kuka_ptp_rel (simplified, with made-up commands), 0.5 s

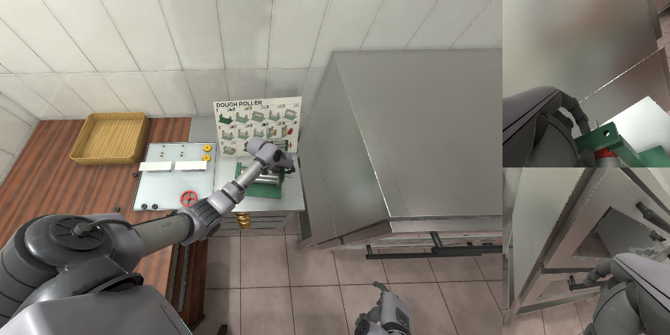R joints -15 6 125 4 -74 4, 390 -290 218, 0 0 -100, 100 0 0, 62, tips 15 -6 124, 25 99 125, 5 44 74, -11 40 66, -27 37 59. L joints 23 1 72 29 -67 -46, 583 203 138, 1 -3 -100, -75 66 -3, 8, tips 15 -29 108, 22 -60 110, 5 -45 63, -12 -42 56, -28 -40 52. Torso joints 746. Base. Head 43 63. Camera 206 43 939, 33 31 -89, 68 -73 0

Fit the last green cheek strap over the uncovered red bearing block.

R: GRIP(62.5)
L: PTP_REL {A1 0.03, A2 -0.04, A3 -0.69, A4 0.09, A5 0.59, A6 -0.34}
L: GRIP(0.0)
